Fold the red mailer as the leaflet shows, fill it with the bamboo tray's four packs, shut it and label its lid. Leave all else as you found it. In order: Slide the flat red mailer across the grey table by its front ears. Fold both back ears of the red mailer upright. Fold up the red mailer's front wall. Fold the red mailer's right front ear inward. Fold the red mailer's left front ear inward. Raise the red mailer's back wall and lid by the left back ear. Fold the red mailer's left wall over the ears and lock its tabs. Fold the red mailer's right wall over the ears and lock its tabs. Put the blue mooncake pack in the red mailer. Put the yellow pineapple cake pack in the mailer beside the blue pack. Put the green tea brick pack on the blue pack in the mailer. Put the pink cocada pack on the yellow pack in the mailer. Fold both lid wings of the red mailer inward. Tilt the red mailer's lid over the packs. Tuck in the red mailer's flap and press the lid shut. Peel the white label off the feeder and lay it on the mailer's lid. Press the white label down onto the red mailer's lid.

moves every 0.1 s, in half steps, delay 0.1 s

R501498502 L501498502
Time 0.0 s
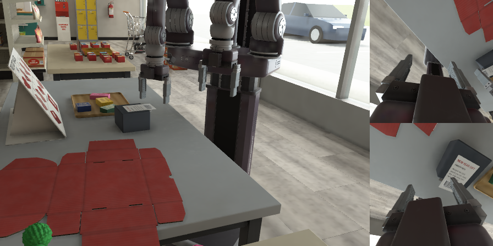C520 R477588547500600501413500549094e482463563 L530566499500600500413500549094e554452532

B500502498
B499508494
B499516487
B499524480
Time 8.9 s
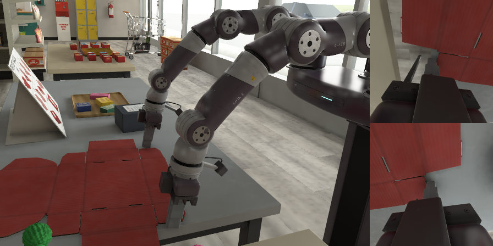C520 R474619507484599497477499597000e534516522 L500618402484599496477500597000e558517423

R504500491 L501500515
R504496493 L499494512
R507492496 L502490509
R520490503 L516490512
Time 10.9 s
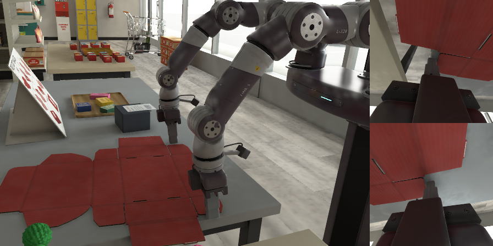C520 R497619517515599504477500597000e535510525 L523617412515599504477500597000e559510425

R509502488 L501500515500500500500
R507498489 L500496510
R506494493 L502490507
R518492500 L516490512
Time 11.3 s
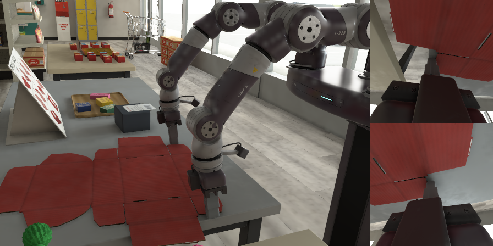C520 R498619516515599504477499597000e535509524 L523617413515599503477500597000e559510426

R535494509 L533494518
R557496518 L553498527
R570498523 L568496533
R578498525 L576496535
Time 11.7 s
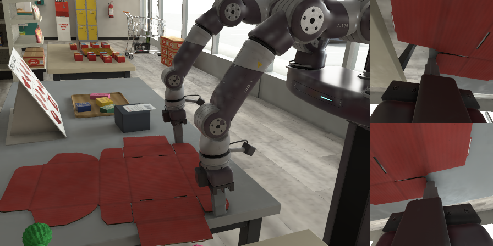C520 R506618519514599505477499597000e538502526 L531617416515599503477501597000e561502428

R576498525 L574496535
R565498520 L561498529
R548498514 L546498524
R528498505 L525500514
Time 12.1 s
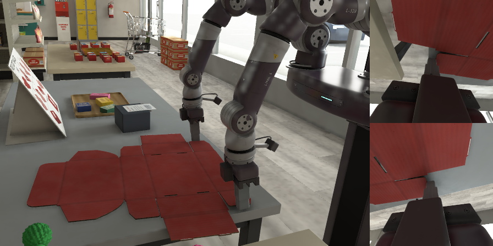C520 R520618524514599504477499597000e540497528 L544616422515599503477501597000e564496429

L510500509
R507500498
R505500497
R502498499 L501496504
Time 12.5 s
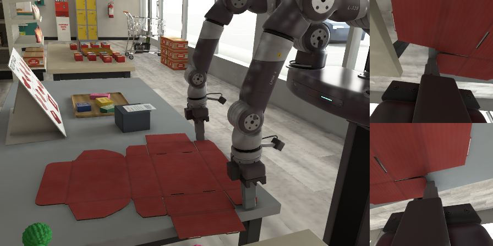C520 R521618525514599505477499597000e541496528 L546616423515599503477501597000e565496429

R492488508498500501500 L496486491501500502500
R473476516497500505500 L481476475501500506500
R429472503494500515500 L439474464498500516500
R387474483494500523500 L392476463494500523500
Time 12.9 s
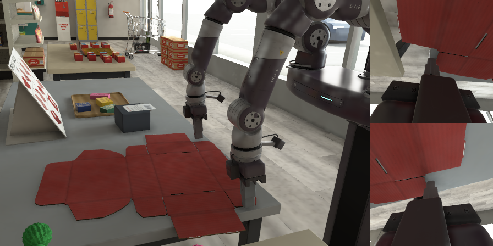C520 R517615527512599503477500597000e541495530 L543613419512599503477500597000e566494427

R365480473493500527500 L367482463494500525500
R359486470493500527500 L360488466493500527500
R360490468493500529500 L360492466493500529500
R365490469493500529500 L366490467493500529500
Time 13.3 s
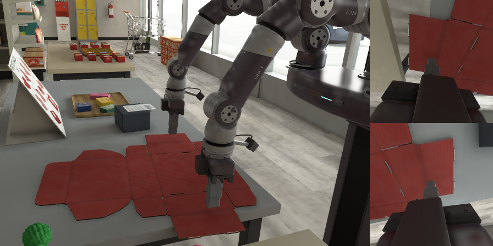C520 R492612522496600499477500597000e538499530 L519610412497600499477500597000e563499427

R389490475494500525500 L389490473494500525500
R420490482497500520500 L420492482495500519500
R457494490 L457496492
hold
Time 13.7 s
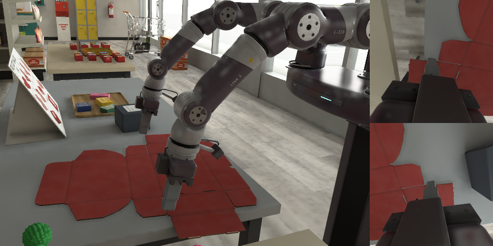C520 R467610516479598495477499597000e534510528 L494609406480598495477500597000e558511426

hold
L504498501500500502500
hold
R502498500
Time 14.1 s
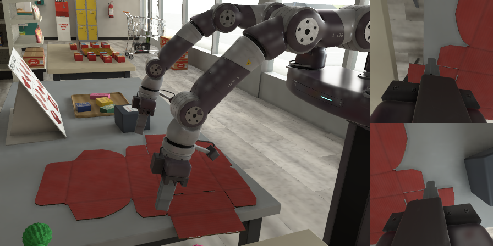C520 R466610516478597495477499597000e534511528 L493609406478598495477500597000e558511426

R502500499 L500502502
R500518492498500500500 L496518507
R499536485 L493536511
R499540485 L491538510
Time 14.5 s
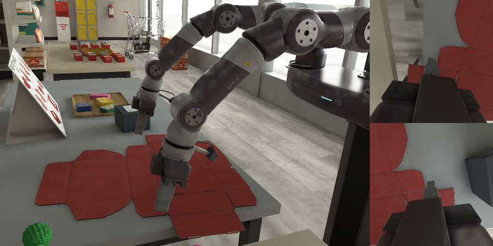C520 R466613515478597495477500597000e533515527 L492612407478598495477500597000e557515427

R500528490 L494528507
R503518497 L499518504
R502510499 L504512501
R502506500
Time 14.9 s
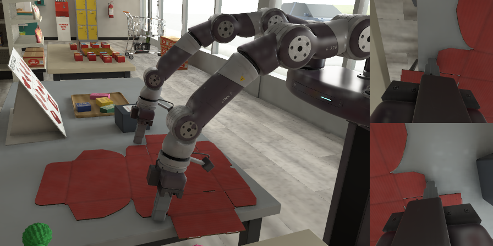C520 R466619513478597495477500597000e533519527 L491618408478597495477500597000e557520427

hold
hold
R503504495 L500504508
R505502487 L499502514
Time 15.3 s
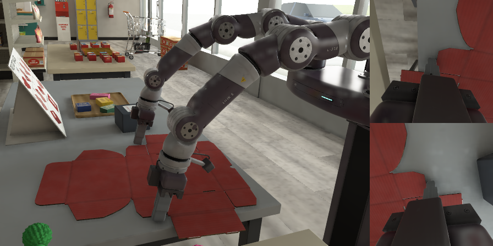C520 R466619513478597495477500597000e533520526 L491618408478597495477500597000e557520427

R505496487 L499494514
R504488493 L500488508
R504478491 L502478509
R507470489 L502472511
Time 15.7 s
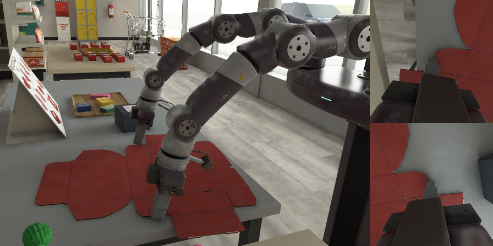C520 R466617512478597496477499597000e533517526 L491616409479597494477501597000e557518428

R508466485 L501466515
R508464483 L497462520
R508462477 L496462524
R509464473 L497464528
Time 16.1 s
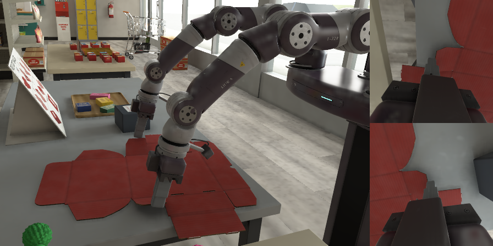C520 R467610509478597496477499597000e534511524 L490608412478597494477501597000e557512430

R510466469 L496466534
R510470466 L495472538
R512480460 L494480540
R513490456 L493490544
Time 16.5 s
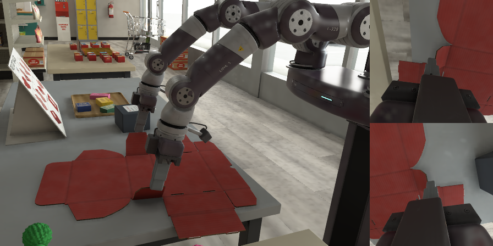C520 R468603503478597495477499597000e536506521 L489602418478597494477501597000e557507434

R515502448 L489500553
R517508440 L488506559
R518508436 L487508561
R517506438 L487506561
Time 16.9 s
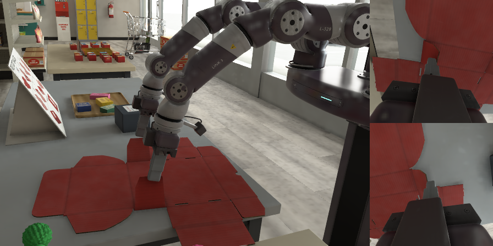C520 R471604491478597495477500597000e538508514 L486603430479598494477500597000e556508440

R516520442 L490520559
R514536450 L491536553
R512550460 L494550542
R507552471 L495552528
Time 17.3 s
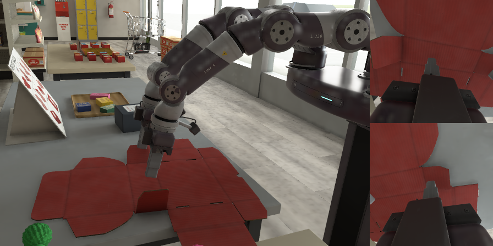C520 R474611480478597495477500597000e539516508 L483610441479598494477500597000e554516447

R506534485 L499534514
L501510506
R504496501498500501500
R504488501 L506488501
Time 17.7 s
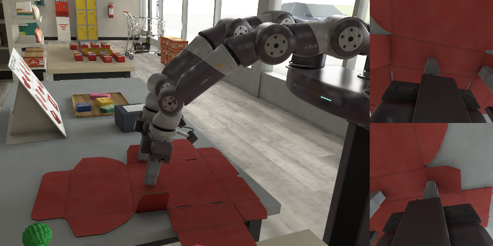C520 R474616478478597495477500597000e539520507 L483615443478598495477500597000e553521448

R509450498500500500500 L507448506
R521408497501500496500 L516408512500500498500
R551396508502500490500 L550396514502500490500
R577414523504500484500 L577414515504500483500
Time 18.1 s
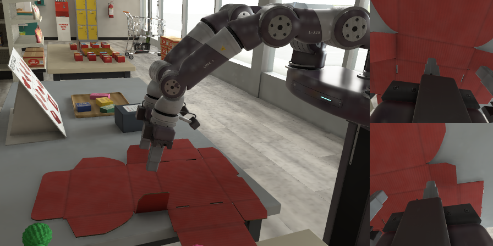C520 R479602478481598495477500597000e542505507 L487600445480598495477500597000e556505449

R559450519503500486500 L560450508
R525480508 L526482502
L504500499501500496500
hold
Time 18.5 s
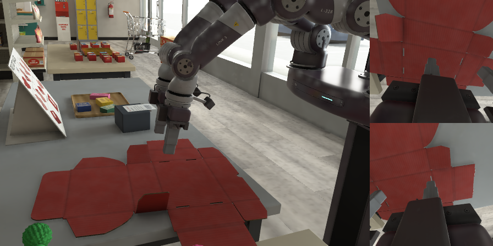C520 R486595481486599496477501597000e544497508 L495594446486599497477500597000e559497449

hold
hold
hold
R504498501 L504496501
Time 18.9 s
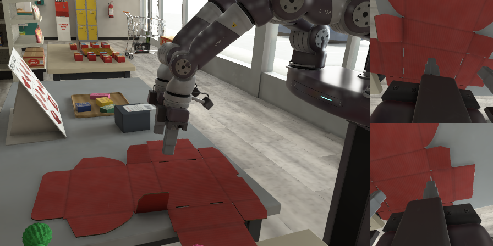C520 R486595481486599496477500597000e544497508 L495594446487599497477500597000e559497449

R504498501 L504496501
hold
hold
hold
R491502518 L502498474500500502500
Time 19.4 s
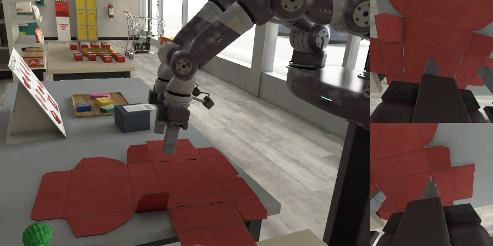C520 R486595481487599496477500597000e544496508 L495594446487599497477500597000e559496449

R478508538500500502500 L501498445499500504500
R463514559499500506500 L499498411499500506500
R453518575500500508500 L496498388499500506500
R450520585500500508500 L497498378499500506500
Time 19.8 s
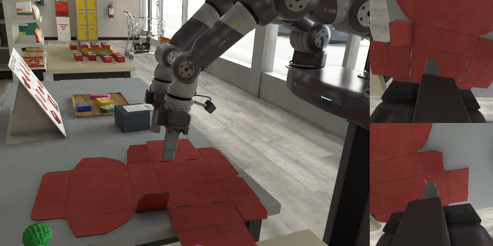C520 R480597490484599496477501597000e541499515 L494594432484599496477500597000e560497439

R450522585498500508500 L497500378498498508500
R449526582498500508500 L497514384498498508500
R455534575501498506500 L500534397497500505500
R472540549 L502550435497500503500
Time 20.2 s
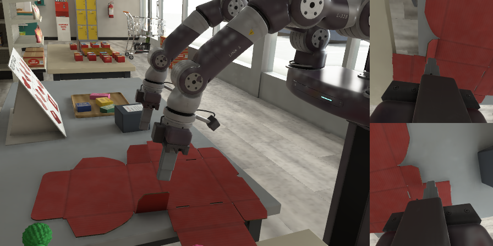C520 R469603507480598495477500597000e535506525 L493596407479598496476499597000e560503426

R488540522 L503552472
R499526506 L503534495
R503508503
hold
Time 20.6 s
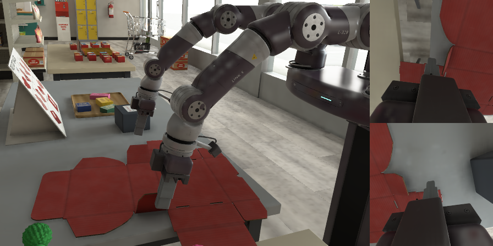C520 R466610512479598495476500597000e534512526 L493605401478598495476500597000e560509423

hold
hold
hold
R500500500 L501500502
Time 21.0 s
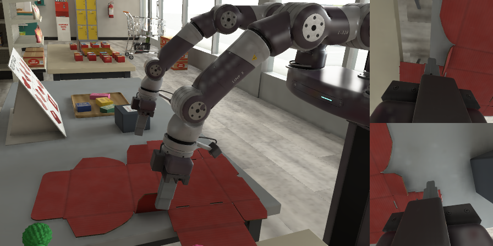C520 R467610512479598495476500597000e534512526 L493605401478597495476500597000e560509424

R500500500 L500500502
hold
hold
hold
R501514496500500502500 L500508516
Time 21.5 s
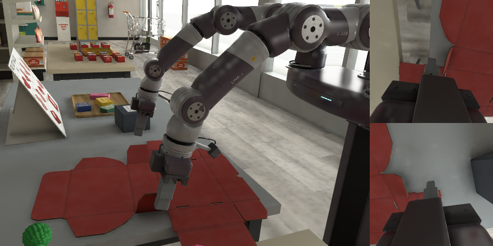C520 R466610512479598495476500597000e534512526 L493605401478597495476500597000e560510424

R500528492 L496518534500500502500
R501522494 L492516543
R502506499 L492504543
L493498544
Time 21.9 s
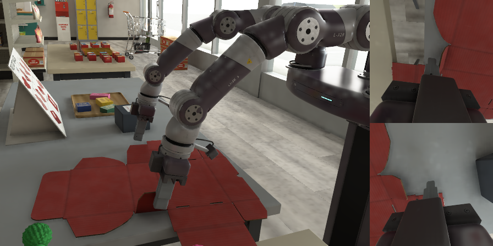C520 R466615511478597495476500597000e533516525 L491608408478597495476500597000e558511428

L493496544
L491498545
L491498545
L492498543
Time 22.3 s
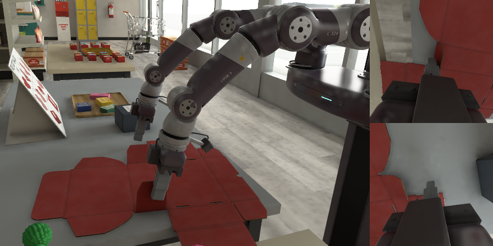C520 R466615511478597495476500597000e534516525 L490608416478597494476500597000e557511432

R502498500 L492498543
L493498544
L494498542
L496496526
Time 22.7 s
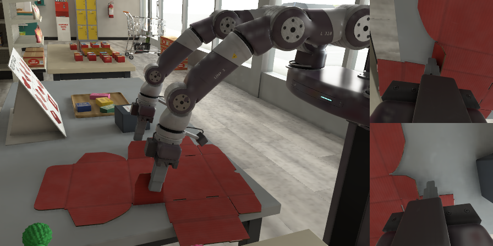C520 R466615511478597495476500597000e533516525 L487608426478597494476500597000e556511439

hold
L502498500
hold
hold
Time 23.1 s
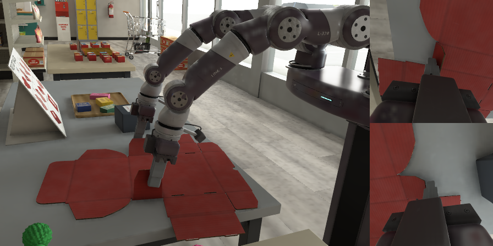C520 R466615511478597495476500597000e533516525 L487608428478597495476500597000e556511439

hold
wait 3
R505498497500504502500
R508500494
R508500494500506500500
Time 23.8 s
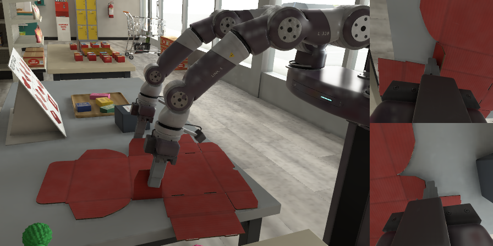C520 R466615510477597495478500597000e534515525 L487608428478597495476500597000e556511439

R508500494
R508494494500504500500 L502496499
R508486492
R506480491
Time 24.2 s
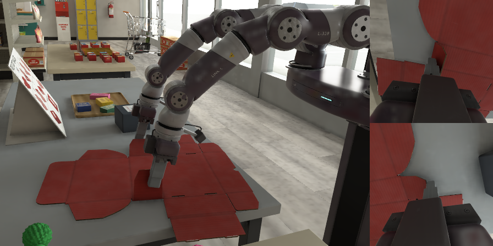C520 R468614509477597496481500598000e534514524 L487608428478597495476500597000e556511439

R507478489 L504498501
R508476483
R509472480
R511470474 L502498500
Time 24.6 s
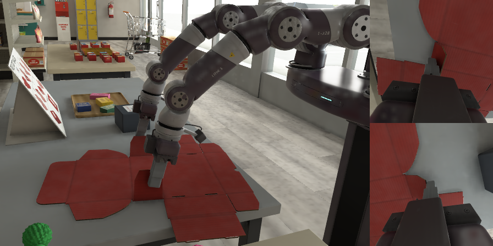C520 R469610506477597496481500598000e535510522 L487608428478597495476500597000e556511439

R514472468
R516474461
R517478457
R519492447
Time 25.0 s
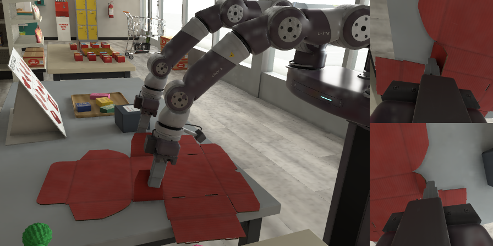C520 R471604499477597496481499598000e538505518 L487608428478597495476500597000e556511439

R519504441 L501498504
R516510442 L497500520500504500500
R513510446 L495504538500508500500
R511520453 L492512548
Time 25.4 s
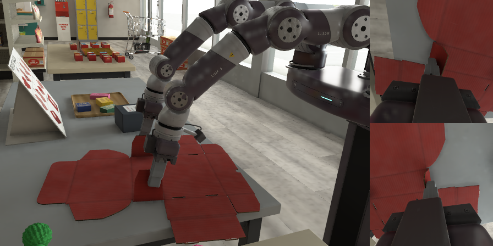C520 R474605487477597496481499598000e540508511 L486608430478597495478500598000e555512441

R508532459 L495518546
R508544467 L494526540
R508548477 L496530532
R505532489 L499522520
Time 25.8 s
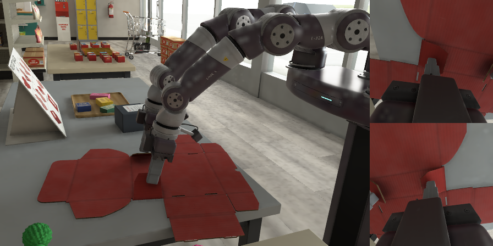C520 R476613479477597496481499598000e540518506 L484613439478597495480500598000e554518446

R503510497
hold
R504490499498500500500 L503492503
R509450496 L504450509
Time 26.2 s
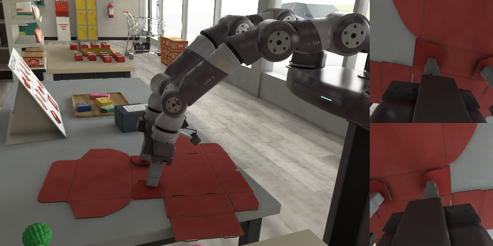C520 R476616478477597496481499598000e540519506 L484615441478597495480500598000e554518446

R521406497501500496500 L513406515501500496500
R553396509502500490500 L547392518502500490500
R577414521504500484500 L576412517504500484500
R558450516503500486500 L559448510503500486500
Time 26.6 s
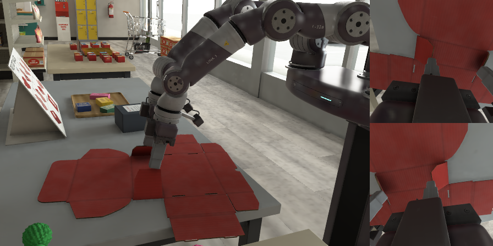C520 R483599479481598496481500598000e545498507 L490598444482598496480500598000e558499448

R523480506
L502498499
hold
hold
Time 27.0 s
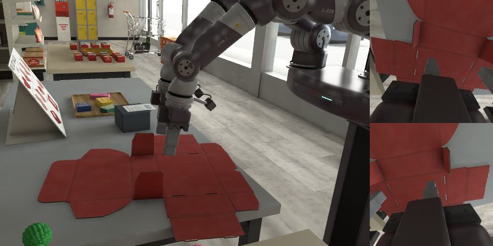C520 R487596480486599498481500598000e545496507 L495594444486599497480500598000e559496448

hold
R505496503
R505496503 L504496501
hold
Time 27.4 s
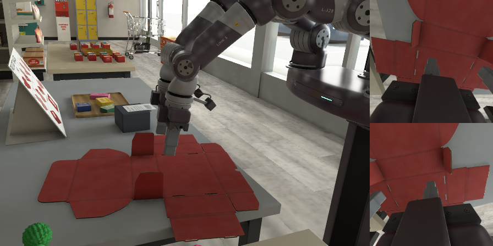C520 R488595480486599498481500598000e546496508 L495594444486599497480500598000e559496448

hold
R530500505500488498500 L509508504500502498540
R561504513503472497500 L515518506501502496540
R592506518506458493500 L517522506499502494540
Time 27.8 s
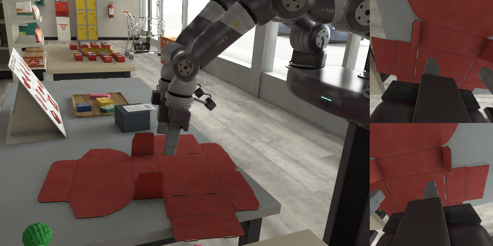C520 R492595481487599497475500597000e548492508 L496595445487599498481500598021e559497448

R616510522509446490500 L517522506499500494540
R621512517509434488500 L517524506501500496500
R613516509512428486500 L515524506501502496500
R599518499514424487500 L515524506501502494500
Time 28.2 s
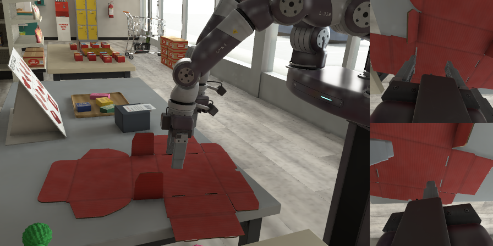C520 R512597484493600498443497582000e554485508 L499600446491600498481500598076e558499448

R586520492514422487500 L515524506
R579520488514424485500 L517524504501500496500
R576522486514424487500 L517522504501502494500
R578528484515424489500 L515522506501502494500
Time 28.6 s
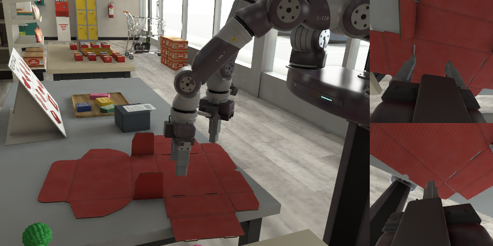C520 R532602483502600508406499533000e560485500 L502606447495600499482500598076e557503449

R580536485516428492500 L515522506501500494500
R571536487517446496500 L517522506501500496500
R556532491513464499500 L515522506501502496500
R532520495506482499500 L509514504
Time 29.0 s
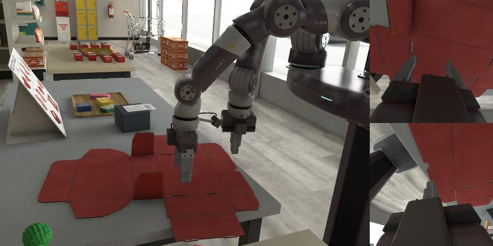C520 R547609480500598521401503488000e567490490 L505611448499600500483500598076e556507449

hold
hold
R501498502
hold
